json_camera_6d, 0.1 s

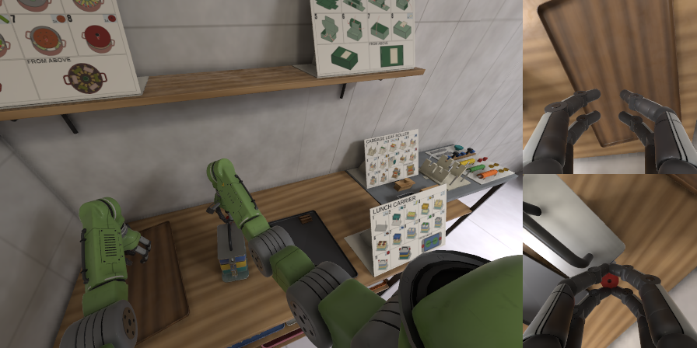R -137 184 819, 0 77 64, -83 -36 43, 0, tips 19 -6 146, 18 5 146, -18 7 146, -18 -4 146. L -455 303 713, 0 77 64, -99 11 -13, 27, tips 18 21 147, 18 -21 147, -18 -22 147, -18 22 147. Base. Camera 1691, 0 -76 -65
{"right": {"position": [-0.137, 0.184, 0.819], "rotation": [-0.559, 0.532, -0.635, -0.829, -0.361, 0.427], "gripper": 0.000, "thumb": [0.019, -0.006, 0.146], "index": [0.018, 0.005, 0.146], "middle": [-0.018, 0.007, 0.146], "ring": [-0.018, -0.004, 0.146]}, "left": {"position": [-0.455, 0.303, 0.713], "rotation": [0.165, 0.634, -0.756, -0.986, 0.107, -0.126], "gripper": 0.027, "thumb": [0.018, 0.021, 0.147], "index": [0.018, -0.021, 0.147], "middle": [-0.018, -0.022, 0.147], "ring": [-0.018, 0.022, 0.147]}, "base": [0.000, 0.000, 0.000]}

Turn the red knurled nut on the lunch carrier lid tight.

{"right": {"position": [-0.138, 0.183, 0.819], "rotation": [-0.870, 0.316, -0.378, -0.492, -0.560, 0.666], "gripper": 0.000, "thumb": [0.018, 0.004, 0.141], "index": [0.018, -0.010, 0.138], "middle": [-0.018, -0.009, 0.138], "ring": [-0.018, 0.010, 0.138]}, "left": {"position": [-0.455, 0.303, 0.713], "rotation": [0.165, 0.633, -0.756, -0.986, 0.108, -0.126], "gripper": 0.027, "thumb": [0.018, 0.022, 0.147], "index": [0.018, -0.021, 0.147], "middle": [-0.018, -0.022, 0.147], "ring": [-0.018, 0.021, 0.147]}, "base": [0.000, 0.000, 0.000]}
